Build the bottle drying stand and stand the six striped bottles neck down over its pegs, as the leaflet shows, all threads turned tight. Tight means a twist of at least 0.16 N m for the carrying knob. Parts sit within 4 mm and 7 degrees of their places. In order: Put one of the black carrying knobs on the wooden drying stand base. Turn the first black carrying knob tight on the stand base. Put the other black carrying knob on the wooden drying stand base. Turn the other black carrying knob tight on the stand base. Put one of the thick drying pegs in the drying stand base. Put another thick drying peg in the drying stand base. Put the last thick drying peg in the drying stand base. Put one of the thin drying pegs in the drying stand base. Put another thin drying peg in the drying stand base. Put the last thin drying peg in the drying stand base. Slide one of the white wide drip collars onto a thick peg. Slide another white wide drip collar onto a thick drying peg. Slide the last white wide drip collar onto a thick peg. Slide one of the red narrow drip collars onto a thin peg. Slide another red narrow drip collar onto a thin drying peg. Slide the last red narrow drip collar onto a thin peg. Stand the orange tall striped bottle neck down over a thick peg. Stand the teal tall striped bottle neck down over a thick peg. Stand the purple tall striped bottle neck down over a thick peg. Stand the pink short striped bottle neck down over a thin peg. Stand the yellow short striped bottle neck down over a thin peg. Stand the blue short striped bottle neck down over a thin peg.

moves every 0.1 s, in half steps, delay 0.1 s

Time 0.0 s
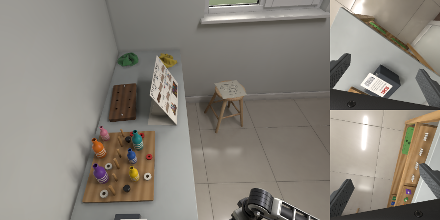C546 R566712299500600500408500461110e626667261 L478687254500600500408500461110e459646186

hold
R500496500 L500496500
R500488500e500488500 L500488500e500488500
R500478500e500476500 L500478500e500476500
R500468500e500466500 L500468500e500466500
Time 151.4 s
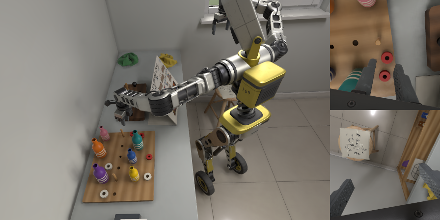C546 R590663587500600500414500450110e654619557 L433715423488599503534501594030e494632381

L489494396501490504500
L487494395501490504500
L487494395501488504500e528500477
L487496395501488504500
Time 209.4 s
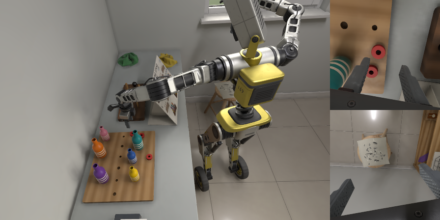C546 R623663586500600500404500472110e678619541 L438728431499600501512499599050e488631399

L499548494
L499528498
hold
hold
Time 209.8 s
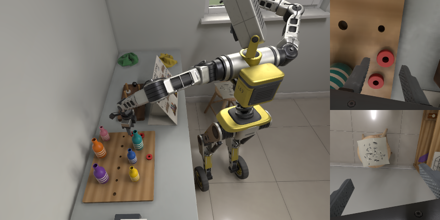C546 R622663586500600500404500472110e678619541 L439736430500600500512500599050e485634401

hold
L501512502500498500500
L503526503
L503536501
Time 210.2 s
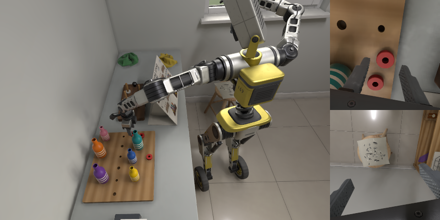C546 R622663586500600500404500472110e678619541 L439739430500600500511500599050e484635402

L502536499
L501528502
L501518502
L500508500
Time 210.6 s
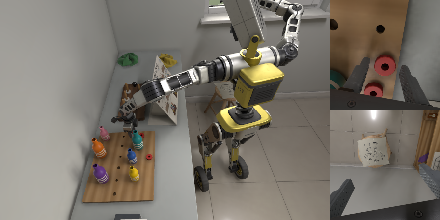C546 R622663586500600500404500472110e678619541 L439745430500600500511500599050e482637405

L500502500499500498500
hold
L500500500500500500460
L500500500500500500460
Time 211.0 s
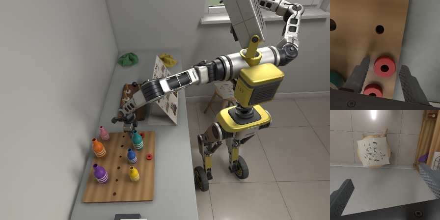C546 R622663586500600500404500472110e678619541 L439745430500600500511500599048e482638405

L501500497500500500466
hold
L500496500
L500476500
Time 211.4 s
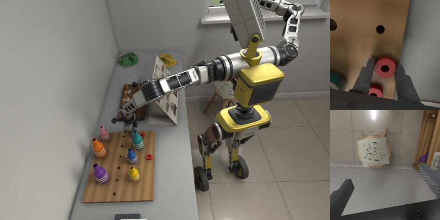C546 R622663586500600500404500472110e678619541 L439745430500600500511500599033e482637405

L499454503
L501436517502502499500e520480476
L503428536502506499500e518480481
L501436561500510500500e504488498
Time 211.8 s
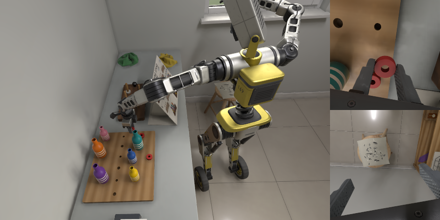C546 R622663586500600500404500472110e678619541 L439732434500600501513499599033e486633401

L501452581499512498500e489496516
L502466598500514500500e476508530
L503476601500516500500e472516536
L502478604500516500500e470522542
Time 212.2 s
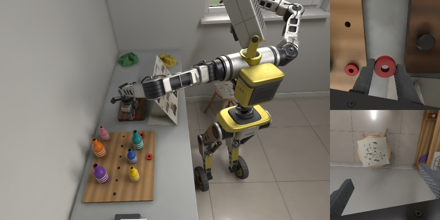C546 R622663586500600500404500472110e678619541 L440724450500600500522500598033e483633404

L502480604500516500500e467530550
L503480606500516500500
L503480606500516500500
L502480604500516500500
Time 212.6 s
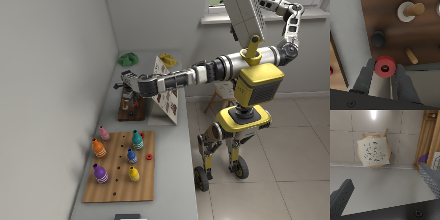C546 R622663586500600500404500472110e678619541 L440719476500600500535500594033e475640418

L500478605500516500500
L500478605503516501500
L502480604501516502500
L502480604500518500500
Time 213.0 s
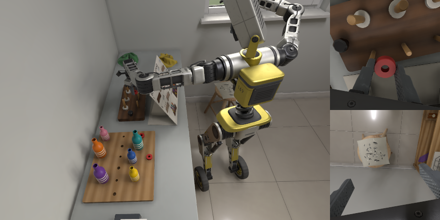C546 R622663586500600500404500472110e678619541 L440714499500600500546500589033e470648434

L502482604500518500500
L502490600500516500500
L504504592501514502500
L501528572501510502500e511514574
